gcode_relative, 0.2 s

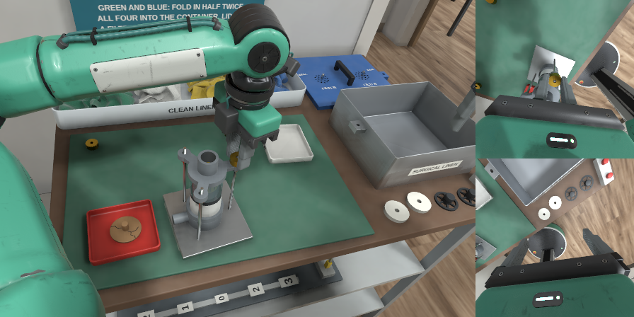R 571 -221 259, 0 0 -100, 0 -100 0, 110. L 486 194 176, 0 0 -100, -75 -66 0, 23. Base. Camera 77 190 591, 70 1 -72, 13 -98 12

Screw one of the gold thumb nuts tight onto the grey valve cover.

T2 G91 G1 X0.3 Y0.4 Z0.0 A-0.2 B0.1 C-1.2 S13.1
